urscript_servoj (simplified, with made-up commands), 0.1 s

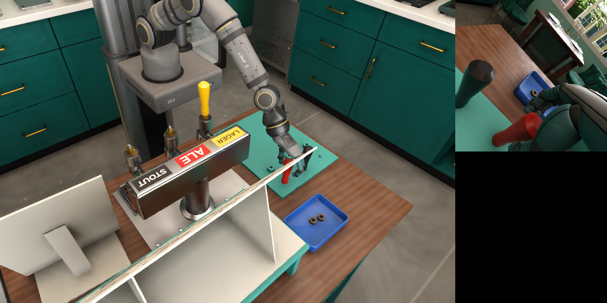R joints -6 47 2 88 -36 10 41, 617 75 82, -1 0 -100, 100 0 -1, 43, tips 13 12 105, 20 67 105, 6 67 105. Torso joints 553. Base. Camera 968 -458 747, -54 46 -71, 63 77 2
servoj([-0.1095, 0.8212, 0.0341, 1.5425, -0.6219, 0.1721, 0.7082])
rq_move(119)
set_thumb([0.013, 0.012, 0.105])
set_index([0.020, 0.067, 0.105])
set_middle([0.006, 0.067, 0.105])
set_torso([0.553])
set_base([0.000, 0.000, 0.0000])

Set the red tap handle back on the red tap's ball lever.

servoj([-0.1071, 0.8185, 0.0351, 1.5455, -0.6218, 0.1715, 0.7067])
rq_move(122)
set_thumb([0.012, 0.013, 0.105])
set_index([0.020, 0.065, 0.105])
set_middle([0.006, 0.066, 0.105])
set_base([0.000, 0.000, -0.0001])
